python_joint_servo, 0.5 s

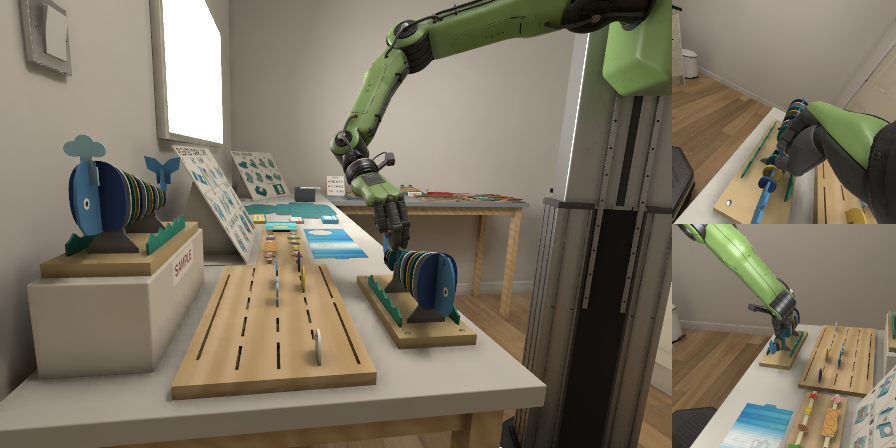R joints -56 77 74 46 64, 252 -491 103, 6 28 -96, 88 43 18, 10, tips 14 35 124, 21 60 125, 4 61 125, -10 40 66. Torso joints 823. Base. Camera 904 -457 250, -96 -22 -18, -23 97 3
arm.servo_j([-0.970, 1.348, 1.296, 0.794, 1.116])
arm.gripper.move(0.010)
arm.move_thumb(0.014, 0.035, 0.124)
arm.move_index(0.021, 0.060, 0.125)
arm.move_middle(0.004, 0.061, 0.125)
arm.move_ring(-0.010, 0.040, 0.066)
torso.move(0.823)
base.move(0.000, 0.000, 0.000)

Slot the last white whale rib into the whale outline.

arm.servo_j([-0.926, 1.365, 1.253, 0.825, 1.185])
arm.gripper.move(0.014)
arm.move_thumb(0.015, 0.032, 0.124)
arm.move_index(0.024, 0.062, 0.126)
arm.move_middle(0.006, 0.061, 0.125)
